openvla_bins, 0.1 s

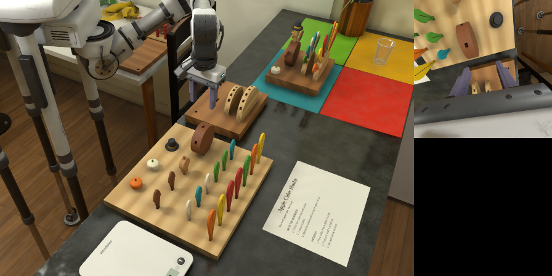R -11 -106 1100, -3 73 68, -86 -37 36, 52. Base. Camera 844, 2 -73 -68

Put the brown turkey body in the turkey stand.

130 141 123 129 127 126 121 128 128 128
